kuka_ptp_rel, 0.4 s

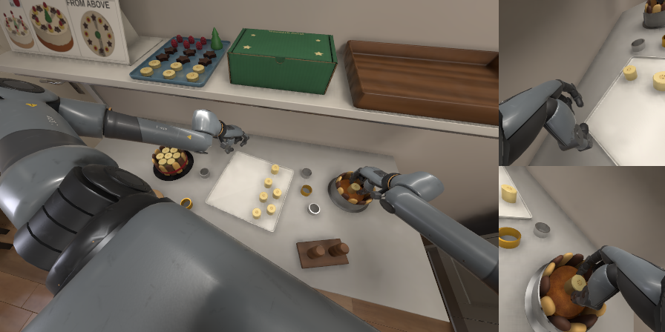R joints 40 63 -65 105 48 -37 26, 587 -181 70, 1 -1 -100, 82 57 1, 17, tips 17 22 124, 25 68 126, 6 44 72, -13 40 63. L joints 21 94 -58 124 34 -27 57, 490 320 106, 0 -1 -100, -97 26 0, 19, tips 17 -22 108, 26 -71 109, 6 -44 75, -13 -40 67. Torso joints 737. Base. Head 30 56. Camera 112 36 660, 48 28 -83, 50 -87 0

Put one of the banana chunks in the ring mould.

R: PTP_REL {A1 -0.11, A2 -0.16, A3 -0.05, A4 -0.23, A5 -0.13, A6 0.16, A7 -0.05}
R: GRIP(14.6)
R: SET_thumb({thumb_x -1.1, thumb_y -2.3, thumb_z 0.4})
R: SET_index({index_x -0.1, index_y 1.9, index_z 0.6})
L: PTP_REL {A1 -0.04, A2 0.04, A3 0.02, A4 0.04, A5 -0.05, A6 0.01, A7 0.06}
L: GRIP(19.1)
